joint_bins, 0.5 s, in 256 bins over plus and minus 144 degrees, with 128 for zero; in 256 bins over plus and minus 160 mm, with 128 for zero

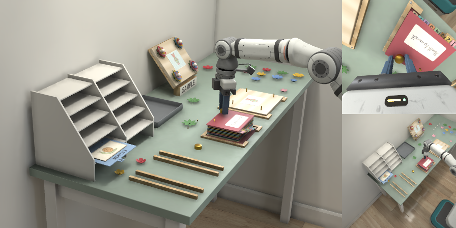R joints 18 49 51 0 80 -53, 723 -210 66, -1 0 -100, -58 82 1, 31. Torso joints 352. Base. Camera 153 1552 823, 37 -84 -39, -91 -41 3

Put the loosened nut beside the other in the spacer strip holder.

128 128 128 128 128 184 71 128 128 128 128
